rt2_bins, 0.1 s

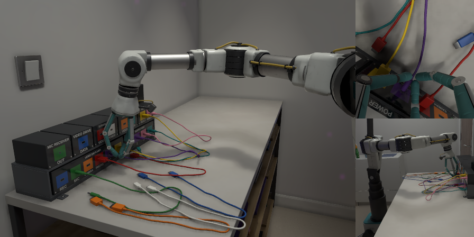R 712 -191 48, 22 -1 -97, -8 100 -2, 6, tips 0 -12 199, 7 4 199, -6 4 198. Base. Camera 199 548 393, 37 -89 -25, -93 -38 -1

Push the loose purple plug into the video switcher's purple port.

0 127 129 128 126 128 137 224 128 127 128 128 128 128 127 129 128 128 128 128
